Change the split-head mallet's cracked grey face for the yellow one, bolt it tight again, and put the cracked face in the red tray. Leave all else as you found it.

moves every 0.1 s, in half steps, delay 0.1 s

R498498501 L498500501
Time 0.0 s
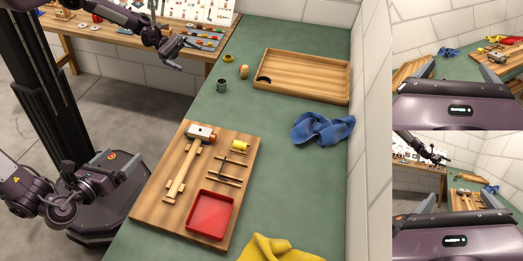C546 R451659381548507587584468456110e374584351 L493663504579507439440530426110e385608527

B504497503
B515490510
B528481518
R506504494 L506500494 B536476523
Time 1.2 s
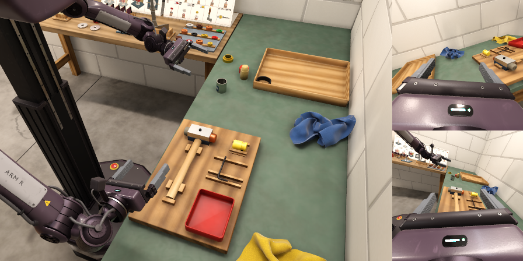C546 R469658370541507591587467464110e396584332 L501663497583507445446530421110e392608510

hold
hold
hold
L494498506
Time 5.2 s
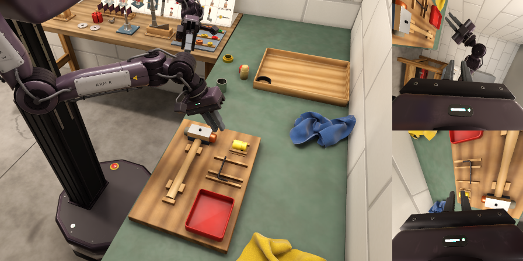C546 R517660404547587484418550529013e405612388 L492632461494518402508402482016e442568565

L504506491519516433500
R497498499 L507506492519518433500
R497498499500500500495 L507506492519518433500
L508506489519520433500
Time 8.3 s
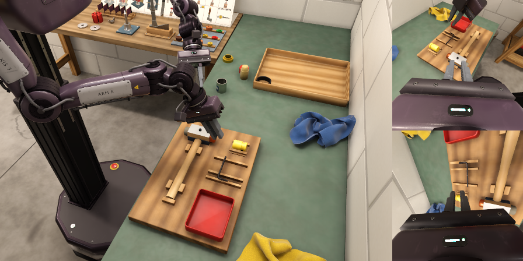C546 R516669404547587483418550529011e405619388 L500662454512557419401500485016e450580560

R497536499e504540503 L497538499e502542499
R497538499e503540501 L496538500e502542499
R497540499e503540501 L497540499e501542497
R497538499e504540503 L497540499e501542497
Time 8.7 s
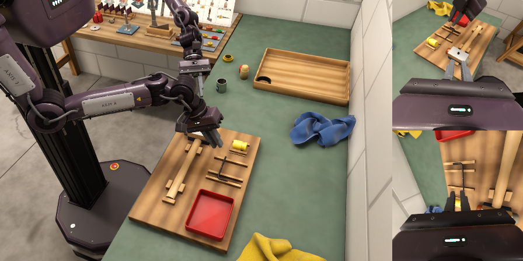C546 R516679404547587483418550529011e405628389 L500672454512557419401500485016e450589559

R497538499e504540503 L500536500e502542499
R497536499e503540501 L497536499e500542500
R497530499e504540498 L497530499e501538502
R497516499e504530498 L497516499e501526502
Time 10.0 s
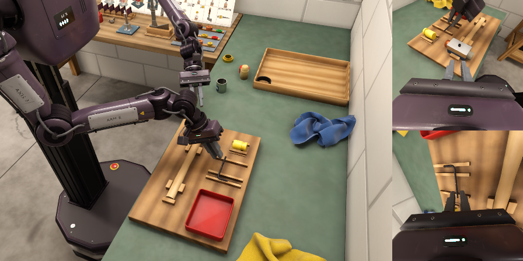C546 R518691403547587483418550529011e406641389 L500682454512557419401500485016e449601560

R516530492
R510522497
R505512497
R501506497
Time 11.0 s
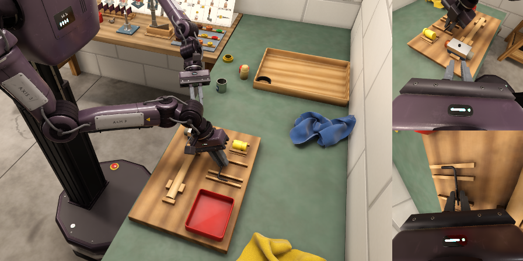C546 R522698402547587483418550528011e409640391 L500682454512557419401500485016e449601560

hold
R497498499
hold
hold
Re504498491
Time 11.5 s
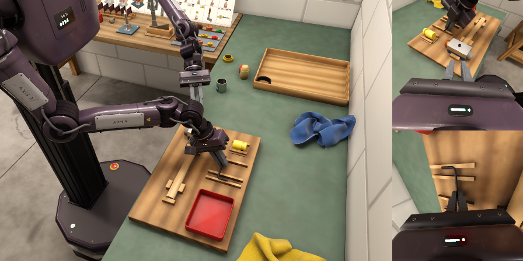C546 R522698402547587483418550528004e409640391 L500682454512557419401500485016e449601560

Re507496471
Re512492455
Re515490451
R497498499502500499500e517488455
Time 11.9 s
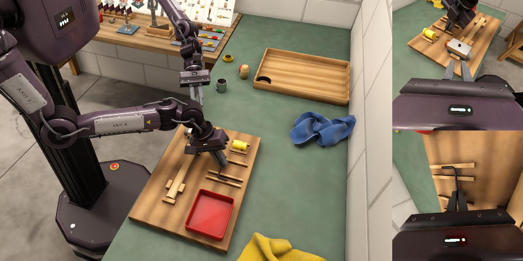C546 R522698402547586483418550528004e410639385 L500682454512557419401500485016e449601560

Re519484458
Re522482461
Re526480463
Re528478467
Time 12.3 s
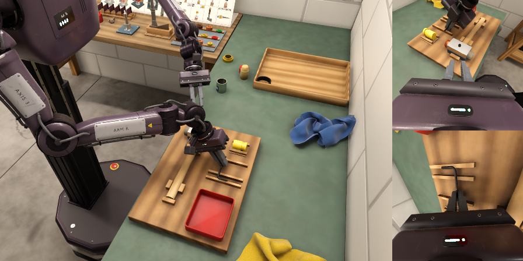C546 R522698402548586483418551528004e413636375 L500682454512557419401500485016e449601560

R499496498e526478472
R498488496e517486484
R496476500503502501500
R495458503509508500500
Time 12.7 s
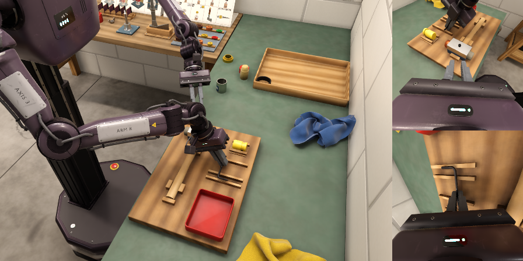C546 R522697401547586484418550529004e418632369 L500682454512557419401500485016e449601560

R492444506517516498500
R488444511528528497500
R484454513540540494500
R482462514547548495500
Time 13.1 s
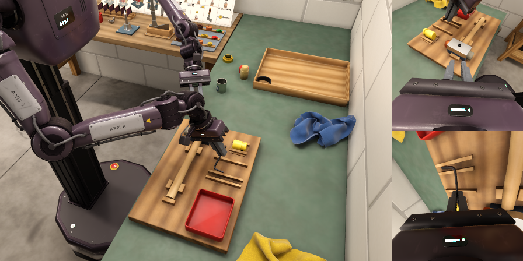C546 R520686404547588491426545550004e413635371 L500682454512557419401500485016e449601560

R482466514552550495500
R482470517554552494500
R482472517554554494500
R483474516554554494500
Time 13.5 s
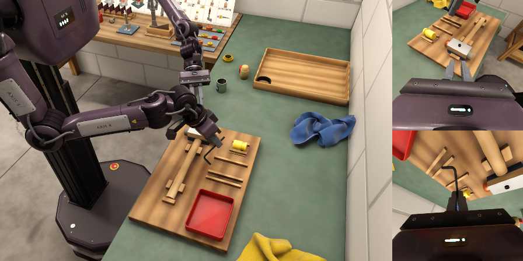C546 R517679407550586507455519587004e402641384 L500682454512557419401500485016e449601560

R483478516553552492500
R483480516553552492500e460502569
R485484515554552494500e463500545
R484488513554554494500e462500523
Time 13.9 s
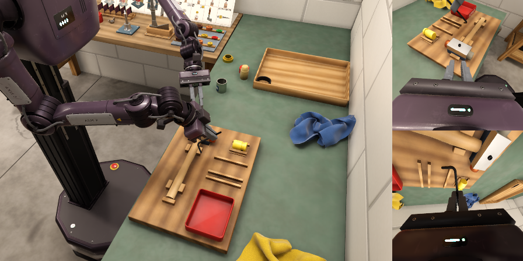C546 R513674411560578519494481598004e392643401 L500682454512557419401500485016e449601560

R483490511554554494500e457500514
R483494511554552494500e456500507
R484498513555552493500e454498504
R484500513555554493500e456494519
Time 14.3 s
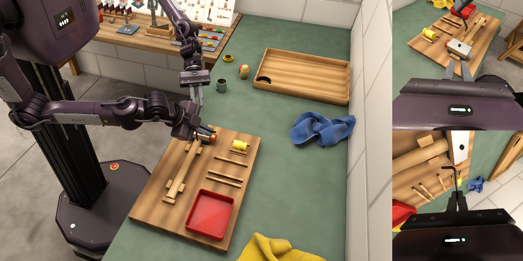C546 R510673413571566522530443577004e382643405 L500682454512557419401500485016e449601560

R483502511554552494500e457490525
R484504508551550493500e461492516
R485508506546548493500e467494502
R487518505540540494500e476496502
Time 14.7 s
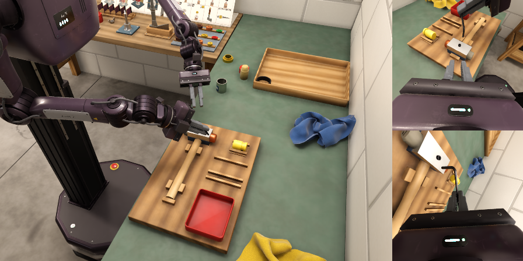C546 R507674416582555516548418532004e372642409 L500682455512557419401500485016e449601560

R488524504532530496500e486496503
R492522502517516498500e494500494
R496516500e501504486
R499508498e505504488
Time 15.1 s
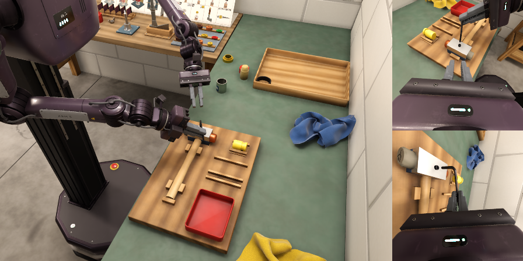C546 R506678417586550510550414506004e368641408 L500682454512557419401500485016e449601560

R499502498
R497500499
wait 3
R497500499
R497504499502500499500
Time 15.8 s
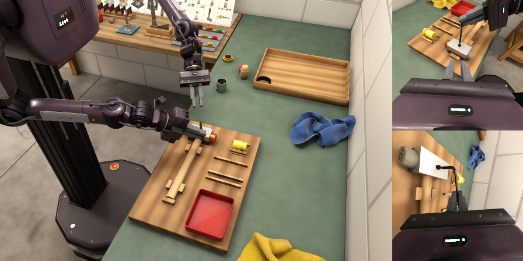C546 R506679417586550510550414507004e368641407 L500682454512557419401500485016e449601560

R498508501502498499500
R498508501502496499500
R502506499502494499500
R502506499500492500500
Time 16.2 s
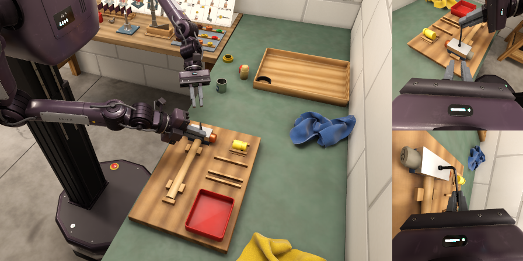C546 R506681417586550512549413507004e369641406 L500682454512557419401500485016e449602560

R503504501499488498500
R505502502499484498500
R511498503500476500500
R513500507500470500500
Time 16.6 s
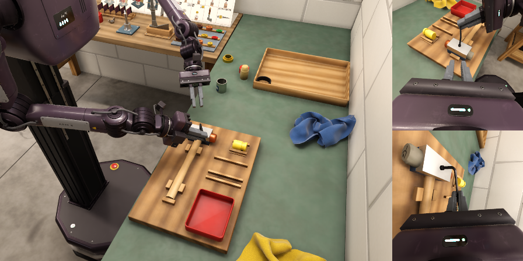C546 R507682417585549519548413511004e371642402 L500682454512557419401500485016e449602560

R515500508500466500500
R515500510500466500500
R515500510500466500500
R513498511499466498500
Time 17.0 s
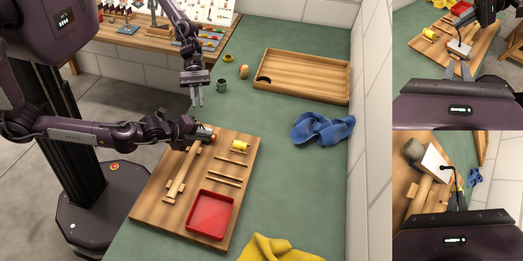C546 R511682419577549540544413522004e380644393 L500682454512557419401500485016e449601560

R511498512497466499500
R511498512497466499500
R509500513500466500500
R508500511500470500500
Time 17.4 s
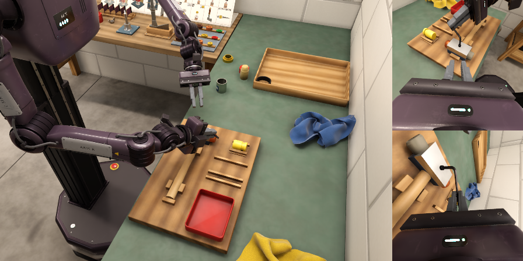C546 R514682422564550559537413533004e394643384 L500682454512557419401500485016e449601560

R504498507499478498500
R502498504499486498500
hold
hold
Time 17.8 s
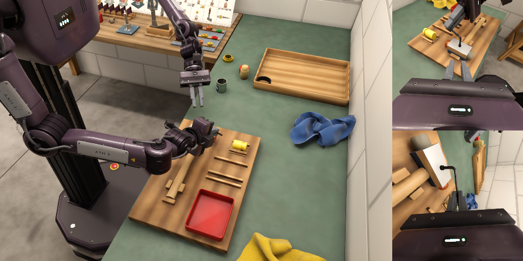C546 R516682424552549570530413539004e405640379 L500682454512557419401500485016e449601560

hold
R497492499 L498498501508506498500
R496482497 L500500500518514495500
R491468491 L501500502530526493500
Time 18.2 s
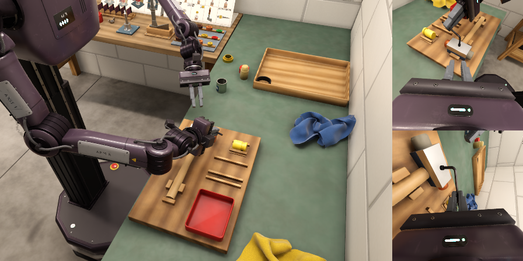C546 R516682424552549570530413539004e405640379 L500682455511559420401501486016e450601560

R480460479500504500500 L500500504543538491500
R457470453500510500500 L504500507549544490500
R435488430502516499500 L504498507551546489500
R425494420502518499500 L503496505552548486500
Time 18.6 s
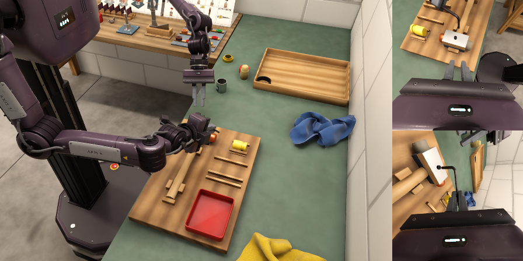C546 R511675419554550567532413539004e399641377 L501683456498579439401507514016e459602554

R424496418500518500500 L503496501551550484500e577506420
R424496418500518500500 L506496494549552485500e585488409
R425496420502518499500 L508494485544554485500e588470401
R425498420502520499500 L502492458533560485500e579462394
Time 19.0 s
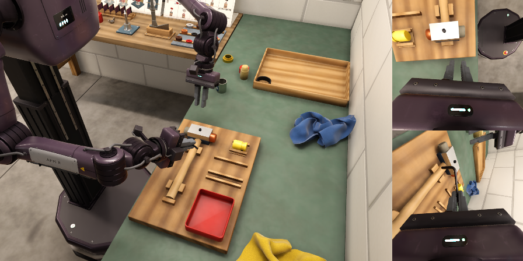C546 R495674401563550559537413534004e378642374 L502682456491596475415506552016e475603538

R424498418500520500500 L497494431522564486500e569456388
R424496418500518500500 L494496417515568485500e557454381
R428496421500518500500 L493498415510566488500e544446383
R435498430499516498500 L494508433505554493500e533432401
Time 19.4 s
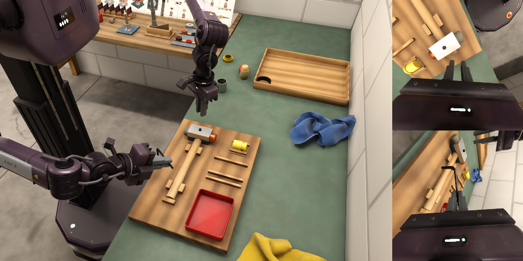C546 R478674383571549549541413528004e359638374 L503681443496600497450501586016e490594514

R444498442499514498500 L495518462502540495500e524412414
R454496452500512500500 L499520485501530497500e514414429
R466496466500508500500 L500516500500520500500e505442450
R478498480500506500500 L500512504500512500500e500474475
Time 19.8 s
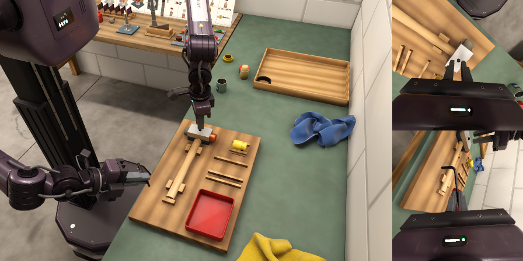C546 R465673368577549541544413523004e347633376 L502684432500600500481500598016e496576495

R491500491 L500506504e500492487
R497500499
L499500503
hold
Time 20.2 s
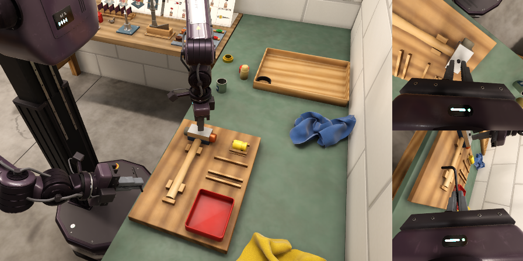C546 R463673365578549539544413522004e346631377 L502686432500600501487500599016e496572491

hold
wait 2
R500498504 L497500504
R501498506 L498500505
hold
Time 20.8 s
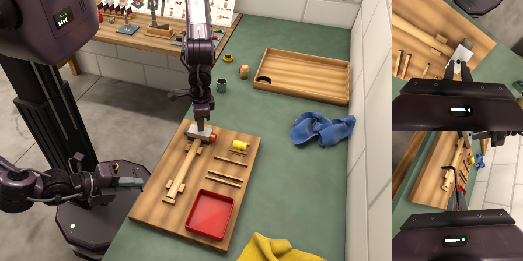C546 R463674366578549539544413522004e345631377 L502686432500600500487500599016e496572491

hold
hold
L499502503500504500500e500494491
L499504503500506500500e499486485
L498508501500510500500e498482476
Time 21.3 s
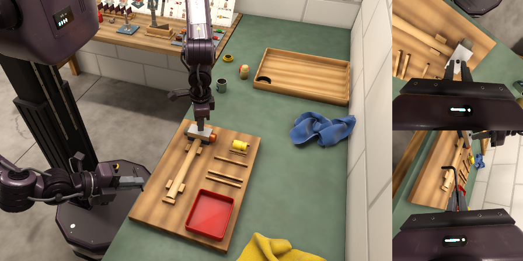C546 R463673366578549539544413522004e346632377 L502687433500600501488499599016e496572491

L496512502500512500500e497476470
L498510505499510498500e498478479
L499504503497508499484e498486488
L497504504
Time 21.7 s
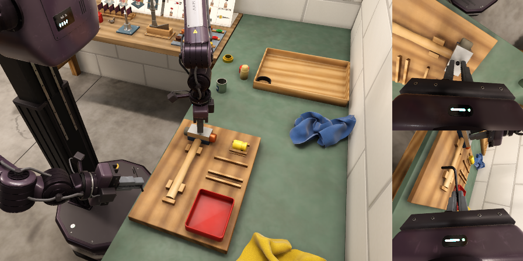C546 R463673366578549539544413522004e345632377 L502689433501600500495500600016e495567486

L499500503
hold
L499500503500492500500
L499500503500452500500
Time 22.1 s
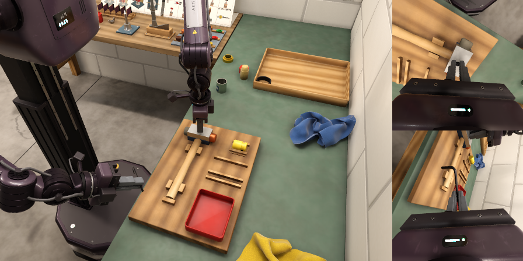C546 R463673366578549539544413522004e345632377 L502690433500600500497500600008e495567486

L499500503500410500500
L499500503500392500500
L499500503500390500500
L499500503500390500500
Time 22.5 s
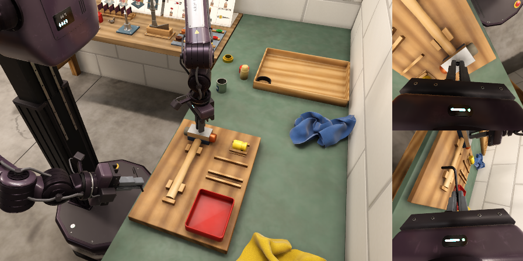C546 R463674366578549539544413522004e345632377 L502689433500600500444500583008e496572489

L499500503500388500500
L499500503500388500500
L499500503500390500500
L499500503500390500500
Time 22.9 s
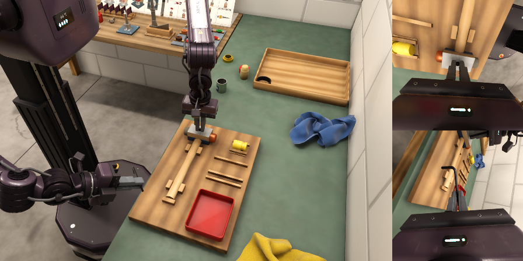C546 R463673366578549539544413522004e345632377 L502689433500600501401500512008e495579494

L499500503500388500500
L499500503500388500500
L499500503499390498500e494526510
L499500503499390498500
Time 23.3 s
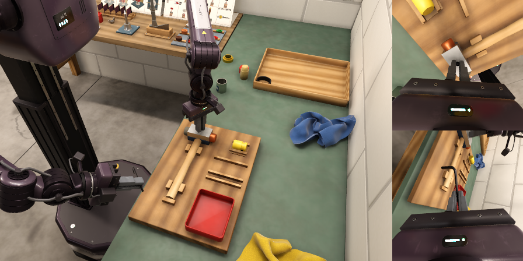C546 R463673366578549539544413522004e345632377 L502689433499600501425500434008e494586498

L499500503500388500500
L499500503500388500500
L498500501500388500500
L498500501500388500500e493520504
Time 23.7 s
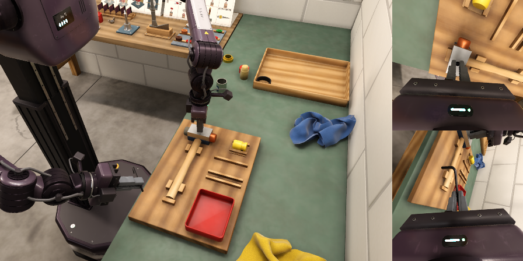C546 R463673366578549539544413522004e345632377 L502689433500600500501500400008e493592500

L498500501500390500500
L499500503500390500500e497508499
L499500503500390500500
L499500503500390500500e501500497
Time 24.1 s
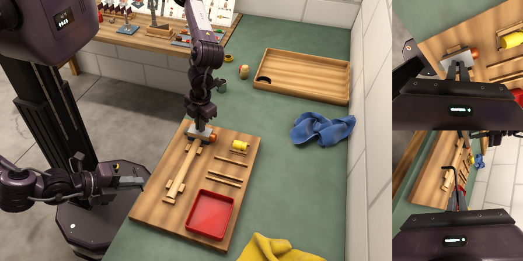C546 R463673366578549539544413522004e345632377 L502689433500600500576500435008e491596501

L499500503500388500500
L499500503500388500500e501498497
L499500503500388500500e503492496
L499500503500388500500e502496495
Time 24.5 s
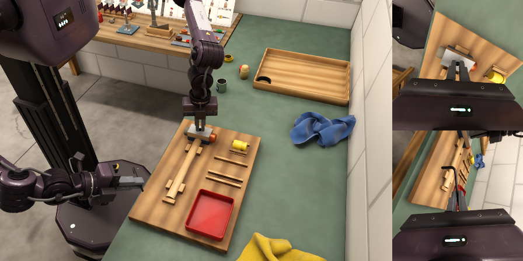C546 R463673366578549539544413522004e345632377 L502689433500600500599500514008e491596502

L499500503500388500500e499502498
L499500503500390500500e500502496
L499500503500390500500
L499500503500388500500
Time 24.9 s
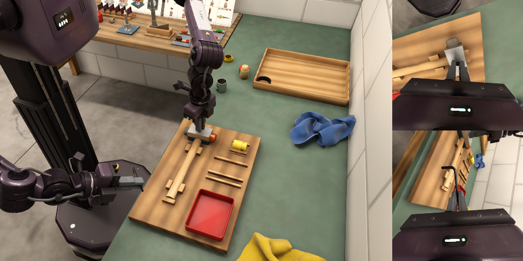C546 R463674366578549539544413522004e345632377 L502689433500600500555500584008e491596501

L499500503500396500510e491520500
L499500503500434500507
L499500503500474500500
hold
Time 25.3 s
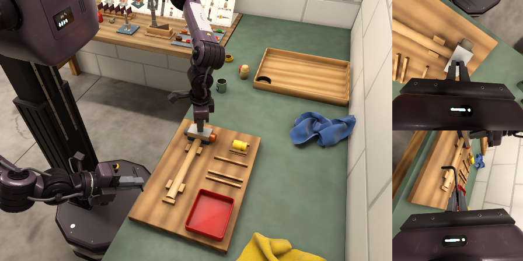C546 R463673366578549539544413522004e346632377 L502689433500600500488500599008e490600502

hold
hold
hold
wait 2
L498498501
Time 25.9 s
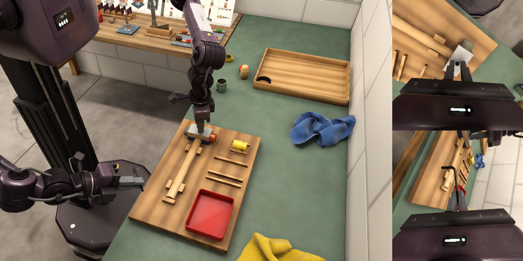C546 R463673366578549539544413522004e345632377 L502689433500600500485500599015e490600502

hold
L498498501
hold
L498498501
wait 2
L498498501500550500500
L498500501500600500500
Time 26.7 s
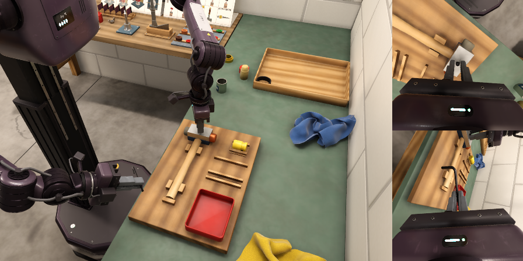C546 R463673366578549539544413522004e345632377 L502689433500600500490500600015e490600502

L499500503499616498500e512472493
L499498503500616500500
L499498503500618500500
L498500501500618500500
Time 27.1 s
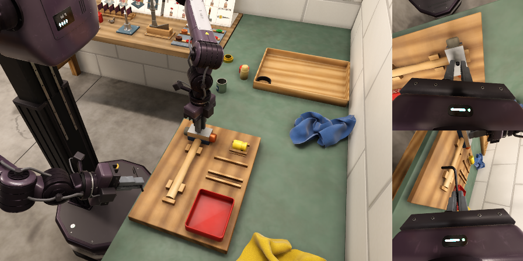C546 R463673366578549539544413522004e345632377 L502689432500600500571500571015e492595501

L498498501500618500500e510470488
L498498501500618500500
L499498503500618500500
L499498503500616500500e507470487
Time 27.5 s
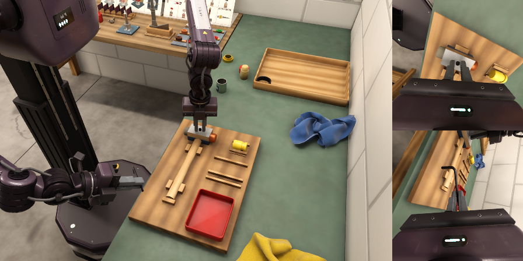C546 R463673366578549539544413522004e345632377 L502689432500600500599500488015e494589499

L499498503500616500500
L498500501500618500500
L498500501500618500500e505466479
L499498503500618500500
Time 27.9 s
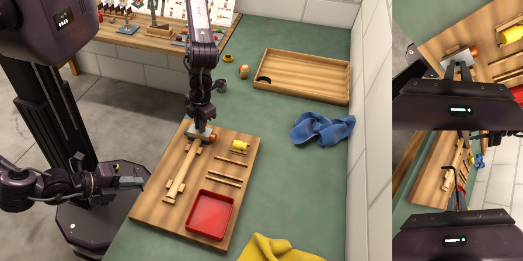C546 R463673366578549539544413522004e345632377 L502690432500600500553500415015e495582496

L499498503498618501500
L499498503498616501500
L498498501500616500500e499462469
L498498501500618500500
